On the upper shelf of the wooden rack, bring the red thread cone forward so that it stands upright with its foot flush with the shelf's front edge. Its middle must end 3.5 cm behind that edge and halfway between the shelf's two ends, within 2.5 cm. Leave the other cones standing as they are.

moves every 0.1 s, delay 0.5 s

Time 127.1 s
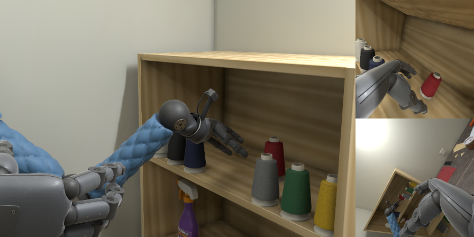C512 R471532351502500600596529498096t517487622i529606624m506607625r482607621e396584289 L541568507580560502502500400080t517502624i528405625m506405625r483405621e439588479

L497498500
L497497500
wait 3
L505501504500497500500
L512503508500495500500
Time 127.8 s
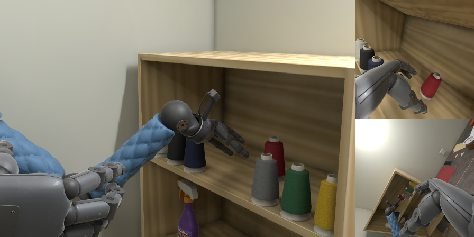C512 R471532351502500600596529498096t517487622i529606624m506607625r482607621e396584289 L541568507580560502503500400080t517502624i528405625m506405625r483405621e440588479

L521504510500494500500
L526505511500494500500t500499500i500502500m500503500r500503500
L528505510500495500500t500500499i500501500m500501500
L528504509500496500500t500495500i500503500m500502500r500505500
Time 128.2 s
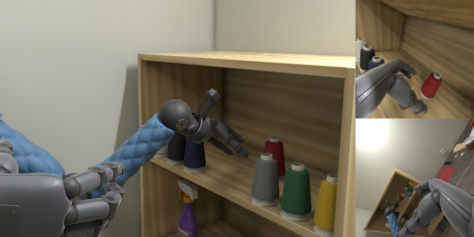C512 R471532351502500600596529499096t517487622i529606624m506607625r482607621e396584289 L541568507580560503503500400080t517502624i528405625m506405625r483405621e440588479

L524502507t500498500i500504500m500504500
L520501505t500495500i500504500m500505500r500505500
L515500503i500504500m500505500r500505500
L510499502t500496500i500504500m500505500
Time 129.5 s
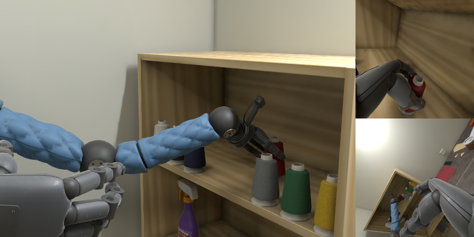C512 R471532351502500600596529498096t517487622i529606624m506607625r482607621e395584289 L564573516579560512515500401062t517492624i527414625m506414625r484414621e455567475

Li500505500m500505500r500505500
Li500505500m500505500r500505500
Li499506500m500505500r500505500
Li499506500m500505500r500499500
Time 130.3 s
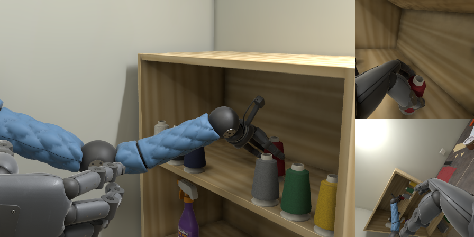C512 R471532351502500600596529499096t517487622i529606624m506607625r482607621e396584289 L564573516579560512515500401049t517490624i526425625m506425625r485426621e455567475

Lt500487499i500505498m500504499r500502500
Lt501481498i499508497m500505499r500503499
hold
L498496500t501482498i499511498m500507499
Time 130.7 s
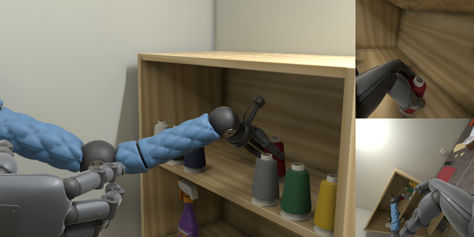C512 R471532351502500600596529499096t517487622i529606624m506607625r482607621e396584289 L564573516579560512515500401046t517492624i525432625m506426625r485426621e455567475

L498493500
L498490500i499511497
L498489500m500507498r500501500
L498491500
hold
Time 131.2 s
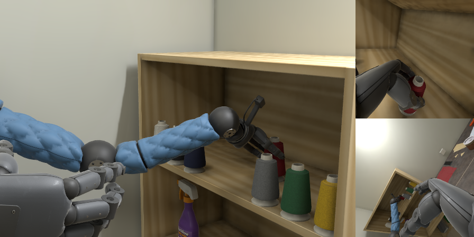C512 R471532351502500600596529499096t517487622i529606624m506607625r482607621e396584289 L564573516579560512515500401043t517489624i525433625m506427625r485428621e455567475

hold
hold
L489498497500496500500
L478498495500493500500
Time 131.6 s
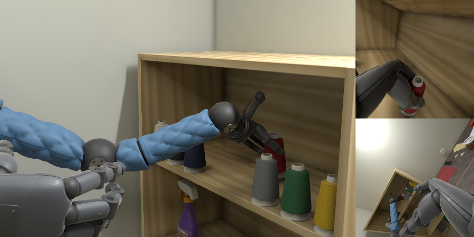C512 R471532351502500600596529499096t517487622i529606624m506607625r482607621e396584289 L564570516579560512515500401043t516490624i525434625m506428625r485428621e456566475

L468498492500491500500
L460498491500489500500e487524497
L455498491500488500500
L455499492500489500500t503481498
L460500492500490500500
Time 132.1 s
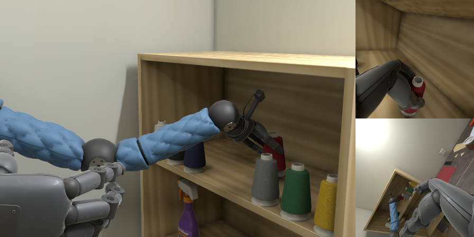C512 R471532351502500600596529499096t517487622i529606624m506607625r482607621e395584289 L563569515578561514517500401043t516490624i525434625m506428625r485428621e455567475

L467500494500490500500
L476501496500492500500
L482503497500494500500
L487503498500495500500
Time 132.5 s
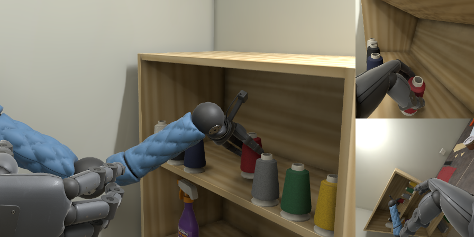C512 R471532351502500600596529499096t517487622i529606624m506607625r482607621e395584289 L547569512575560526532500405043t516490624i525434625m506428625r485428621e449578473

L491504498
L494505499500499501500
L497504500
L498501500
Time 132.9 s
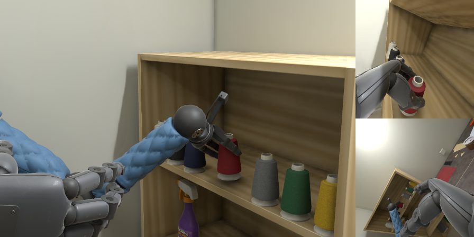C512 R471532351502500600596529499096t517487622i529606624m506607625r482607621e396584289 L532570510572560536545500411043t517490624i525434625m506428625r485428621e444585471

hold
hold
hold
L499500500t500491500i500505499m500503499
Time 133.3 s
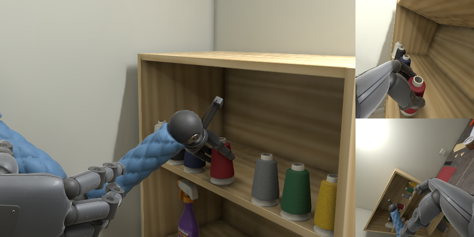C512 R471532351502500600596529499096t517487622i529606624m506607625r482607621e396584289 L528572509570560539549500413043t517490624i525434625m506428625r485428621e442587470

Lt500499500i500501500m500500501
L499500500t500501500i500499500m500499500r500499500
Lt500501500i500498500m500498500r500498500
Lt500501500i500498500m500497500r500497500
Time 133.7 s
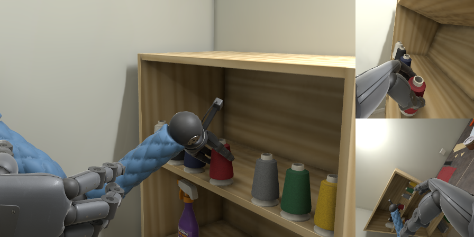C512 R471532351502500600596529499096t517487622i529606624m506607625r482607621e396584289 L528573509569561539549500413043t518490624i525434625m506428625r485428621e442587470

Lt500502500i500497500m500497500r500496500
Lt500506500i501488500m500490500r499489500
L498498500t500510500i502480500m500485500r499485500
L495497498t499513500i502478500m500483500r499483500
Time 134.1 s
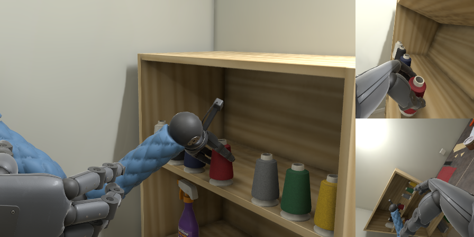C512 R471532351502500600596529499096t517487622i529606624m506607625r482607621e396584289 L528573509569561539549500413046t518492624i525433625m506427625r485428621e442587470

L491495496t499514498i502483499m500484499r499486500
L486493493500499499500t500507499i501489499r499490500
L480491490t500501500r499494500
L475490487t500497501
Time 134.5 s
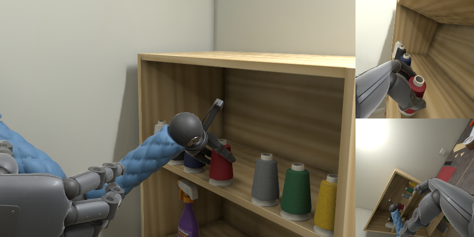C512 R471532351502500600596529499096t517487622i529606624m506607625r482607621e396584289 L528573509569561539549500413054t518495624i526427625m506422625r485422621e442588470

L471491485t500497501e490511489
L471492485500500499500e490511484
L473493486
L477494487500499499500
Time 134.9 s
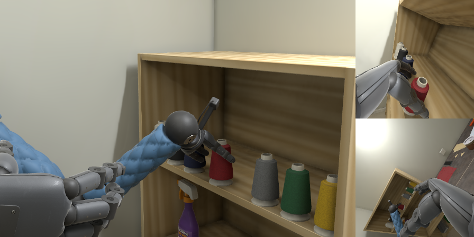C512 R471532351502500600596529499096t517487622i529606624m506607625r482607621e396584289 L525572507569560539549500413092t517510623i528403625m506402625r483403621e441589469

L480495489
L483496492
L486497494
L492498497
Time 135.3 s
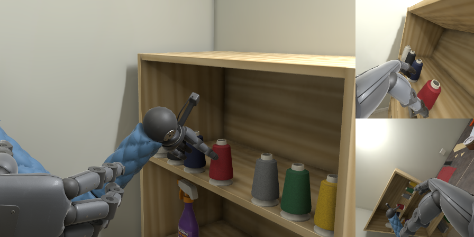C512 R471532351502500600596529499096t517487622i529606624m506607625r482607621e396584289 L514568501570560539549499413091t517507624i528401625m506400624r483400621e436594465

hold
L499499500
hold
hold
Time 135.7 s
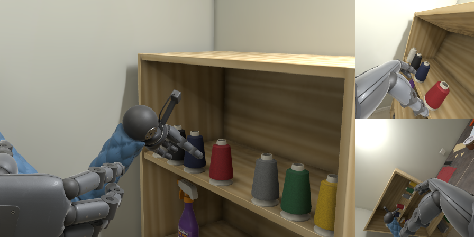C512 R471532351502500600596529499096t517487622i529606624m506607625r482607621e396584289 L505567496570559540550499413090t517507624i528401625m506400624r483400621e433597462

hold
hold
hold
hold
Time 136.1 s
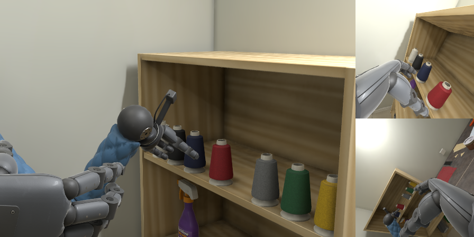C512 R471532351502500600596529499096t517487622i529606624m506607625r482607621e396584289 L503566495570559540550499413090t517507624i528401625m506400624r483400621e432597462

hold
hold
hold
hold
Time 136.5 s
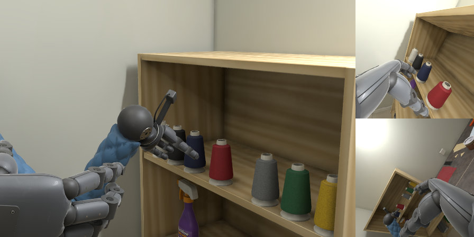C512 R471532351502500600596529499096t517487622i529606624m506607625r482607621e396584289 L503566495570559540550499413090t517507624i528401625m506400624r483400621e432597462

hold
hold
hold
hold
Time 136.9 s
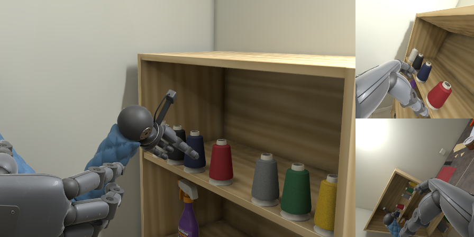C512 R471532351502500600596529499096t517487622i529606624m506607625r482607621e396584289 L503566495570559540550499413090t517507624i528401625m506400624r483400621e432597462

done
